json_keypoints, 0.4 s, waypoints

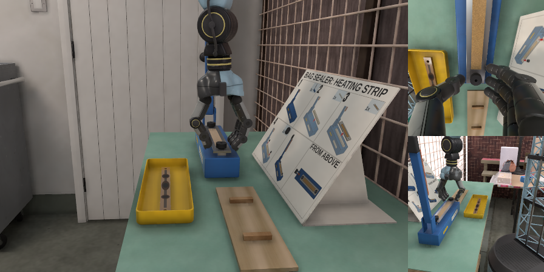R 604 -112 859, 4 -4 -100, 76 -65 6, 44, tips 0 -36 177, 30 30 178, 0 31 178, -30 31 178. Camera -19 -658 1094, 69 67 -27, 70 -71 2
{"arm": {"points": [599.0, -107.9, 978.4, 580.2, -91.5, 856.8, 628.6, -133.0, 860.5], "thumb": [0.0, -36.2, 176.5], "index": [30.3, 30.3, 178.2], "middle": [0.0, 31.0, 177.9], "ring": [-30.3, 31.0, 177.9]}}

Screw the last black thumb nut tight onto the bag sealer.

{"arm": {"points": [595.2, -111.1, 979.4, 576.1, -106.8, 857.9, 629.1, -118.9, 861.3], "thumb": [0.0, -30.2, 175.6], "index": [30.3, 26.7, 177.7], "middle": [0.0, 27.5, 177.4], "ring": [-30.3, 27.6, 177.5]}}
